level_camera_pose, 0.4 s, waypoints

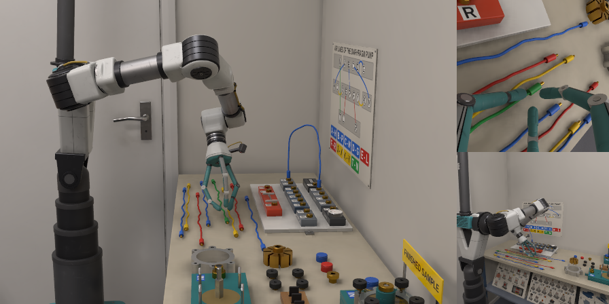R -11 540 1732, 12 78 -61, -76 -32 -56, 22, tips 0 -17 200, 15 9 199, -15 9 199. Base. Camera 583, 0 21 98, 100 0 0
R497635683512578439424468444022t500500500i500500500m500500500 B500500500

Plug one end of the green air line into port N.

R498643678519581445431471434022m499500500
